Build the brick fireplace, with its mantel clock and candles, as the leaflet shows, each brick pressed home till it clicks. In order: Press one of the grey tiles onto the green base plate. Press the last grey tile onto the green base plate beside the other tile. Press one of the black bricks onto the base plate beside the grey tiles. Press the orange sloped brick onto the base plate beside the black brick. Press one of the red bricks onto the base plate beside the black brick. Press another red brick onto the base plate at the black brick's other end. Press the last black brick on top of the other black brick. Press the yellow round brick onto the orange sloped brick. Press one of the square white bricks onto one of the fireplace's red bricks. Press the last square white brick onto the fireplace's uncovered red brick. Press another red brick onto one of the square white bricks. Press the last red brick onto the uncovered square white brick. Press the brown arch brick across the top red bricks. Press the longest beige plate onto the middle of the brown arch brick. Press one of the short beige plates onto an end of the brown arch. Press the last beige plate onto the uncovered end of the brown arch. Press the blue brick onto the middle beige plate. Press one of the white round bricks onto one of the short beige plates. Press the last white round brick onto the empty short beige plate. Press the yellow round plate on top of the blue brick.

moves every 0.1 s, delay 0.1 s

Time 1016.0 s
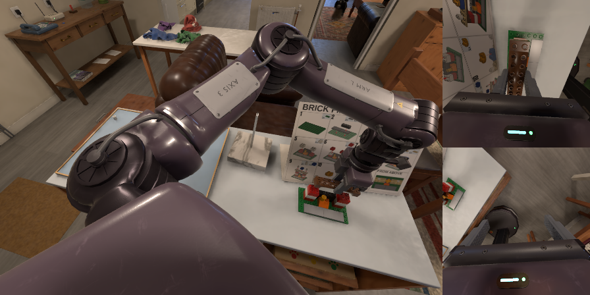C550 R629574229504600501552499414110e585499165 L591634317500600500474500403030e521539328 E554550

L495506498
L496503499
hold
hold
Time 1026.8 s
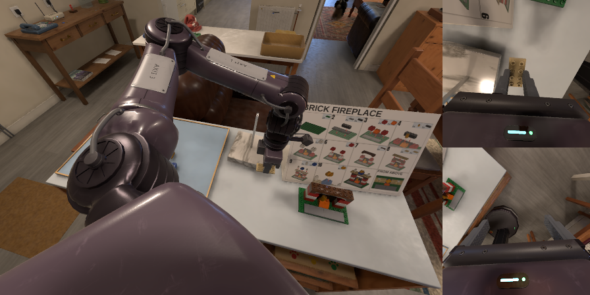C551 R629575229504600501552499414110e585499165 L541635334500600500482500402024e473542350 E554550

L550490480500502500500e553491486
L550491479500502499500e550495483
L550491480500503499500
L549492480
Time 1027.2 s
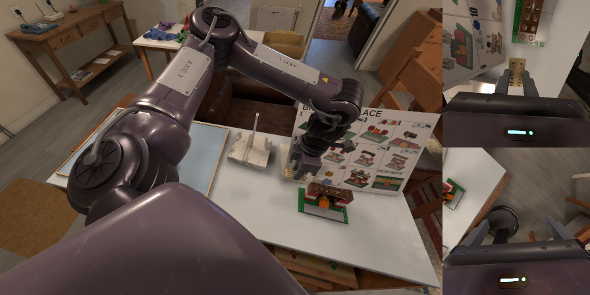C550 R629575229504600501552499414110e585499165 L563631326500600500479500402024e496537344 E554550

L548494480500502499500e547496470
L541498483500502499500e540493469
L532502488501502499500
L518505493
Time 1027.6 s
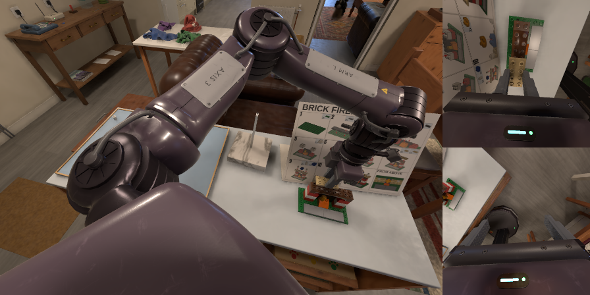C550 R629575229504600501552499414110e585499165 L584629317500600499476499403024e515535332 E554550

L506507498
L500504501
hold
hold
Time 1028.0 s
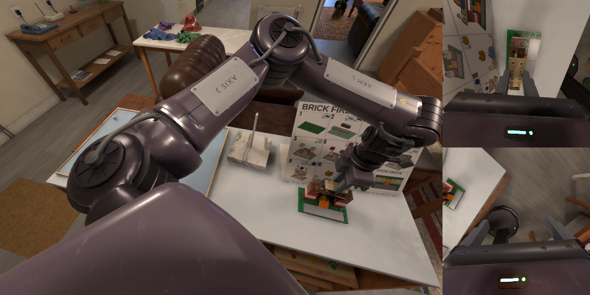C550 R629574230504600501552499414110e585499165 L590631316500600500475500403024e520536329 E554550

hold
hold
hold
L497500501
